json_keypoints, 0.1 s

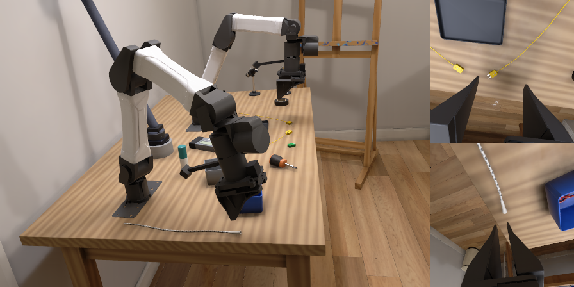R 375 -442 60, 25 -3 -97, 9 100 -1, 17. L 398 294 117, -5 -3 -100, -2 100 -3, 75. Camera 584 -1163 550, -28 88 -39, 96 26 -11
{"right": {"points": [345.2, -438.2, 176.0, 373.5, -460.0, 60.0, 376.7, -423.4, 59.7]}, "left": {"points": [404.1, 297.6, 236.4, 396.8, 341.7, 115.3, 399.0, 246.8, 117.9]}}

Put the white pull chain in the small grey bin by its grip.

{"right": {"points": [345.3, -438.2, 173.0, 373.2, -464.4, 57.0, 377.2, -419.0, 56.7]}, "left": {"points": [404.1, 297.5, 236.4, 396.8, 341.6, 115.3, 399.0, 246.7, 117.9]}}
